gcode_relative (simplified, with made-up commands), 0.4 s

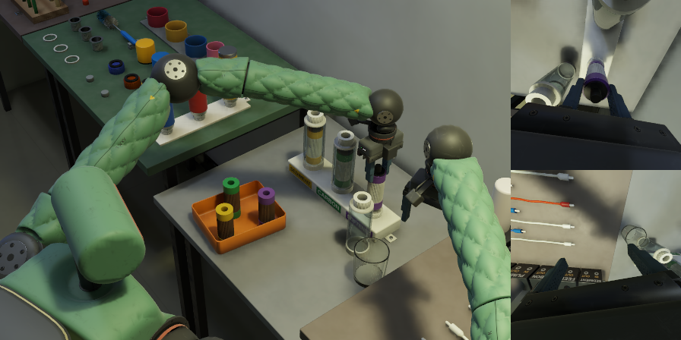R 589 -453 234, 0 0 -100, 0 100 0, 110. L 838 -207 83, 1 0 -100, 94 -35 1, 43. Camera -467 -785 1292, 61 45 -65, 58 -81 -2

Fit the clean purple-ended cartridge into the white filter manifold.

T1 G91 G1 X1.1 Y-0.4 Z-0.8
T2 G91 G1 X0.5 Y-0.6 Z-17.4 A0.0 B0.0 C0.0 S31.2
